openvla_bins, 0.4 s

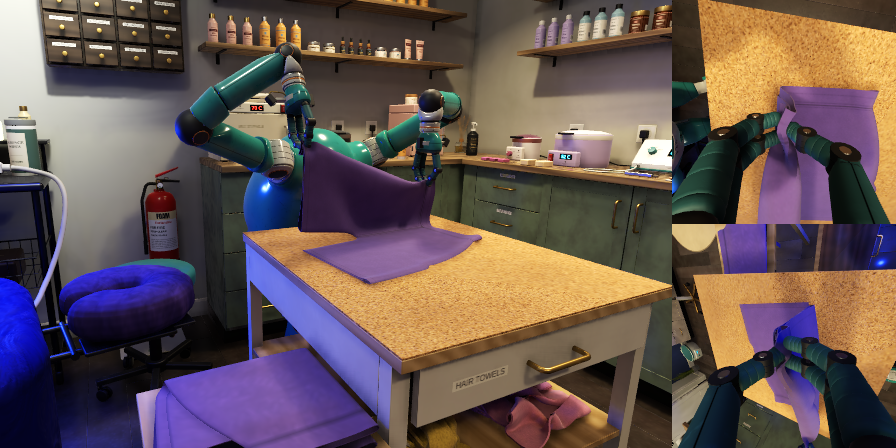R -74 -200 1128, 21 97 -14, -49 23 84, 0, tips 0 -7 143, 12 7 145, -12 7 145. L 276 -129 1378, -1 97 23, 53 20 -82, 2, tips 0 9 144, 12 -10 145, -12 -9 145. Base. Camera 1102, 1 -97 -22

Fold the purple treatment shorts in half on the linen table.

136 152 119 136 127 133 0 128 128 128 128 128 128 128 128 128 135 140 120 135 127 132 0 128 128 128 128 128 128 128 128 128 128 128 128
